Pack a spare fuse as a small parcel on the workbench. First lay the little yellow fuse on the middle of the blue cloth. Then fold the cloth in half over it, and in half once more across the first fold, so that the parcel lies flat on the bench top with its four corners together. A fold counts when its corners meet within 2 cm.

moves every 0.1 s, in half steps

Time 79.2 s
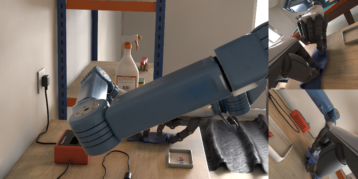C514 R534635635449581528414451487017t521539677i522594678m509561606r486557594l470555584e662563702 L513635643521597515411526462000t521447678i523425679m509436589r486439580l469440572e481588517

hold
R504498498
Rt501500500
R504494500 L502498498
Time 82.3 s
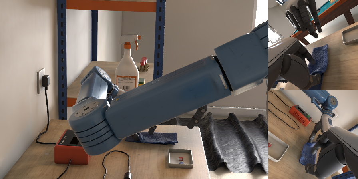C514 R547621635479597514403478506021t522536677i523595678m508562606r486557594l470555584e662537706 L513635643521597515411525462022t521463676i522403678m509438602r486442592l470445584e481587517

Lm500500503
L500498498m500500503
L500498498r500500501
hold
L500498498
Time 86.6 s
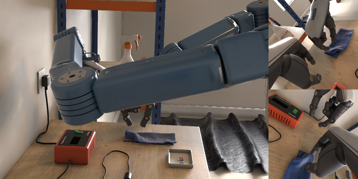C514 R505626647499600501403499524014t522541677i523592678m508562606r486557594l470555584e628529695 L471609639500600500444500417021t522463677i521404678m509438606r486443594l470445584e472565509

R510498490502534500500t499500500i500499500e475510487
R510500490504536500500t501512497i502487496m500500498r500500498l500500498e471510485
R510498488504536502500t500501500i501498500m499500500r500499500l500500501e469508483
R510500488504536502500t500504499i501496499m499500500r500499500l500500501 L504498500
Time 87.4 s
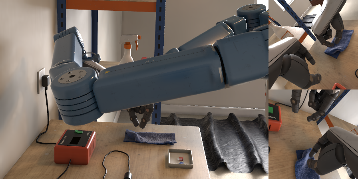C514 R508626643498600504430495571000t522555674i526577675m507562604r486557592l470556583e617533689 L471609639500600500444500417021t522463677i521404678m509438606r486443594l470445584e472565509

R510500490504536500500i499509503m499500501l500500501e457510470
R510500488504536500500e453510466
R508498490504538500500t500496501e455510466
R508500488504538500500e457518466
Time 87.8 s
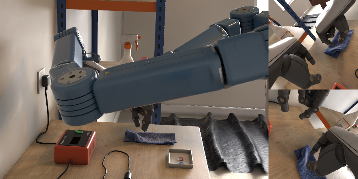C514 R510627641498600507452493587008t521545676i525587678m506562606r486557594l470555585e609535684 L471609639500600500444500417021t522463677i521404678m509438606r486443594l470445584e472565510

R508498490504536500500i500502500
R510502490504536498500m499499500
R510504490504538500500i501502500
R510506488504538500500
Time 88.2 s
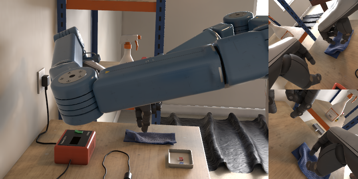C514 R511627639499600509478491597008t521545677i526587678m505562606r486557594l470555585e602540678 L471609639500600500444500417021t522463677i521404678m509438606r486443594l470445584e472565510

R510510488504536500500
R508510488504536500500m499500500e466524463
R508510490502536500500e467510465
R508510490502534500500i500500501m499500500e469514465
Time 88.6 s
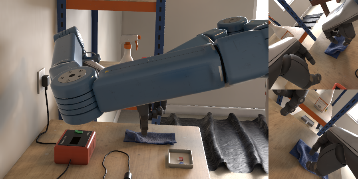C514 R513630638500599511504489599009t521545677i527588678m505562606r486557594l470555585e596544671 L471609639500600500444500417021t522463677i521404678m509438606r486443594l470445584e472565510

R506516494502526500500i501500501m499500500e479528473
R504520496502516500500i501500500m498500499e487538479
R504518498502508500500e497542488
R504512498e500536492 L504496500
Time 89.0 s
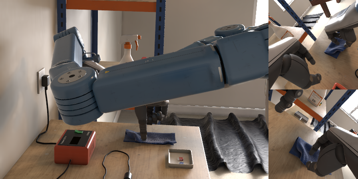C514 R513634637501599512515488598008t521545677i528587678m503562606r486557594l470555585e594551668 L471609639500600500444500417021t522463677i521404678m509438606r486443594l470445584e472565510

R504508498500500500500i501501500m499500500
hold
R502496500m498500500
hold
Ri501501500
Rm498500500
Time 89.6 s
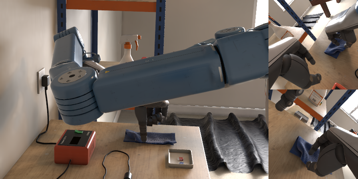C514 R513634637502599512515488598008t521545677i530587678m502562606r486558594l470556585e594553668 L471609639500600500444500417021t522463677i521404678m509438606r486443594l470445584e472565509

R506502500
R510508500
R512514501r500499500
R512514503i498502501m501500499
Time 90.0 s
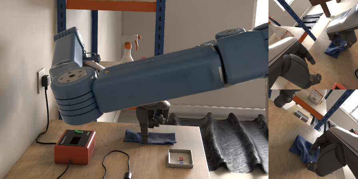C514 R515636637501599512515488598008t521545677i531587678m501562606r486558594l470556585e595555668 L471609639500600500444500417021t522463677i521404678m509438606r486443594l470445584e472565509

R510512502i497502501m502500499
R508508500t501515496i497492497m503500498r500500498l500500499
R506504500t503532489i500474489m503499495r500500496l501500496
R504500500t503533488i501472488m503499495r500500496
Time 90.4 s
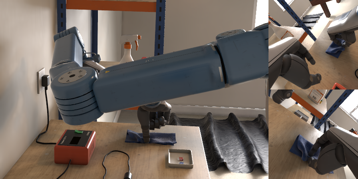C514 R516638637501599512515488598000t522559673i531580675m505561602r486557591l470556582e596556669 L471609639500600500444500417021t522463677i521404678m509438606r486443594l470445584e472565509

Rt502517494i499484494m502500495r500500496l501501496
Rt502517493i496484493m502500495r500500496l501501496
Rt503517493i495483493m502500496r500500496
Rt504514495i497485494m501500496r500501496l500501497
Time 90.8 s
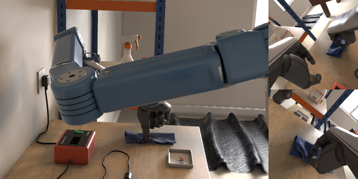C514 R516638637501599512515488598000t519561672i528580676m508561596r486557586l470557578e595556669 L471609639500600500444500417021t522463677i521404678m509438606r486443594l470445584e472565510

Rt504507498i497492497m501500496r500501496l500501497
Rt504503500i497496499m501500496r500501496l500501497
Rt505500501i498499500m501501496r500501496l500501497
Rt505497502i498502501l500501497
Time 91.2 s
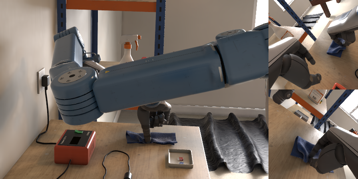C514 R516638637502599512515488598000t518559674i524580676m509562591r486558582l469558574e595556669 L471609639500600500444500417021t522463677i521404678m509438606r486443594l470445584e472565510

R504502500t504497502i498502501m500502499r499502499l500501499
Rt502497501i498503501m500501502r499502501l501500501
Rm500500504r499501503l501499503
R502502500t501497501m500499505r500499504l501498504
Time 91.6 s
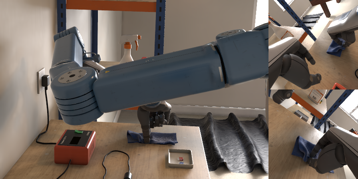C514 R516638637501599512515488598000t521557675i523582677m509563592r486560582l470558574e595556669 L471609639500600500444500417021t522463677i521404678m509438606r486443594l470445584e472565509

Ri500502501m500499505r500499504l501498504
Rm500500505r500499504l501499504
Rt501497501m500500504r500499503
Ri499502500m500500504r500499503l500500503
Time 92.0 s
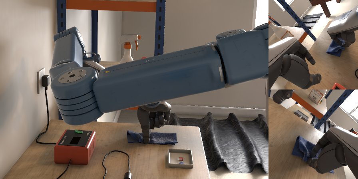C514 R516638637502599512515488598000t521556675i523583677m509562599r486558588l470556580e595556668 L471609639500600500444500417021t522463677i521404678m509438606r486443594l470445584e472565510

hold
Rm500500502r500500502
hold
Rm500500501l501499501
Rr500500501
R504504502t501501500i500499500
Rt501506499i501494499m500500498r500500498l500501498
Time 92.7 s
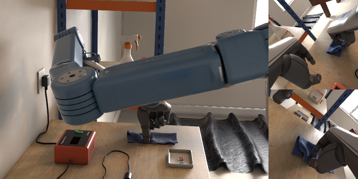C514 R516638637501599512515488598000t521556675i523583677m509562602r486557591l470556582e595556669 L471609639500600500444500417021t522463677i521404678m509438606r486443594l470445584e472565510

R504502502t502511497i502489497m500500495r500500496l501501496
Rt501510497
Rt501510497i501490497m500500496r500501496l501501497
Rm500500496r500501496l500501497
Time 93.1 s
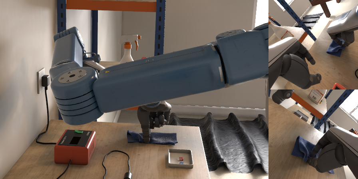C514 R516638637501599512515488598000t522559675i523581677m509562596r486558586l470557578e596556669 L471609639500600500444500417021t522463677i521404678m509438606r486443594l470445584e472565510

R502502500i501490497m500500496r500501496l500501497
Rt501510496i502489496m500500496r499501496l500501497
R504504502t501511496m500500496r499501496l500501497
Rm500501497
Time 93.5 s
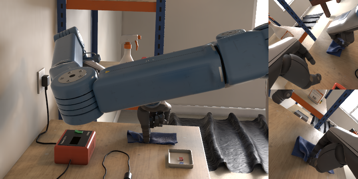C514 R516638637502599512515488598000t522559675i523581677m510562592r486559582l469558574e596556669 L471609639500600500444500417021t522463677i521404678m509438606r486443594l470445584e472565510

R504502502m500501497r500502498l500501498
Rm500501498
Rr500502499
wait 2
R502500502e496492498
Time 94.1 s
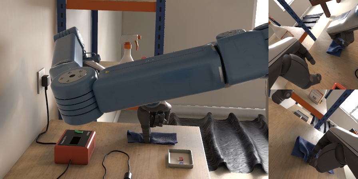C514 R516638638501599512515488598000t522559675i523581677m510564589r486561579l469559572e596556669 L471609639500600500444500417021t522463677i521404678m509438606r486443594l470445584e472565510

R504496502e494482498
R504490502e492476498
R504484502e492472498
R506476502e494470500
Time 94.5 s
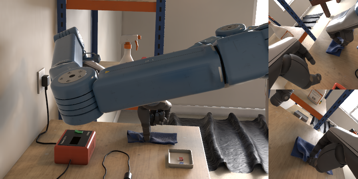C514 R516636638501599512515488598000t522559675i523581677m510564589r486561579l469559572e595551669 L471609639500600500444500417021t522463677i521404678m509438606r486443594l470445584e472565510

R506472504e496466502
R508472504e496464502
R508470506e500462504
R508472506e498464502
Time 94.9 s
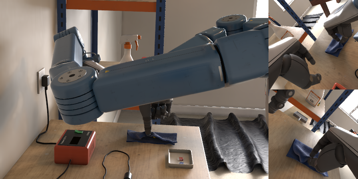C514 R517631639501599512515488598000t522559675i523581677m510564589r486561579l469559572e595543670 L471609639500600500444500417021t522463677i521404678m509438606r486443594l470445584e472565509

R508476506e498468500
R508482504e496472498
R504484502e492472498
Re492486494
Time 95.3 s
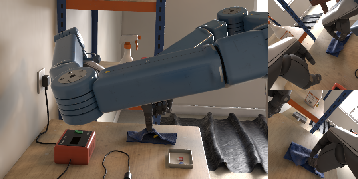C514 R518628640501599512515488598000t522559675i523581677m510564589r486561579l469559572e595536671 L471610639500600500444500417021t522463677i521404678m509438606r486443594l470445584e472565509

R502494500
hold
hold
hold
hold
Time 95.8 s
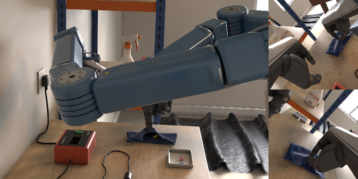C514 R518627640501599512515488598000t522559675i523581677m510564589r486561579l469559572e595534670 L471609639500600500444500417021t522463677i521404678m509438606r486443594l470445584e472565510

hold
R502500504
R502502510
R503506520
R503508526
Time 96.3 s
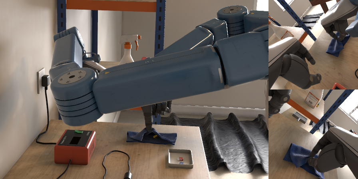C514 R517628642502599512515488598000t522559675i523581677m510564589r486561579l469559572e595535671 L471609639500600500444500417021t522463677i521404678m509438606r486443594l470445584e472565510

R503512528
R505514526
R507516516500500500500
R510516506
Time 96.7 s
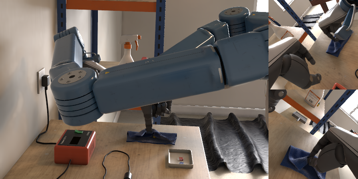C514 R518632647502599512515488598000t522559675i523581677m510564589r486561579l469559572e598536674 L471609639500600500444500417021t522463677i521404678m509438606r486443594l470445584e472565509

R514516497
R514516491
R512514491
R510508494
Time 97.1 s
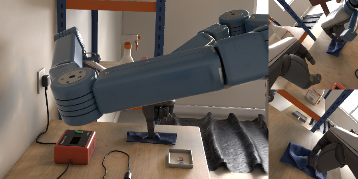C514 R520635646502599512515488598000t522559675i523581677m510564589r486561579l469559572e598539674 L471609639500600500444500417021t522463677i521404678m509438606r486443594l470445584e472565509

R506502498
hold
hold
hold
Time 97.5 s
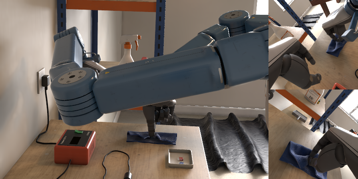C514 R520636646502599512515488598000t522559675i523581677m510564589r486561579l469559572e598539674 L471609639500600500444500417021t522463677i521404678m509438606r486443594l470445584e472565510

R500498498
R494498496
R488496493
R482496493
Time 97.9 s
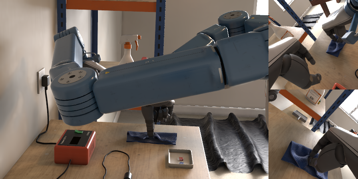C514 R519636645502599512515488598000t522559675i523581677m510564589r486561579l469559572e597540673 L471609639500600500444500417021t522463677i521404678m509438606r486443594l470445584e472565510

R480496493
R482496491
R486494493
R492496496e494514492
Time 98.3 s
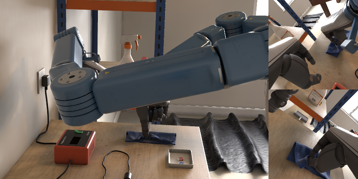C514 R515635644502599512515488598000t522559675i523581677m510564589r486561579l469559572e594540670 L471609639500600500444500417021t522463677i521404678m509438606r486443594l470445584e472565510

hold
hold
hold
hold
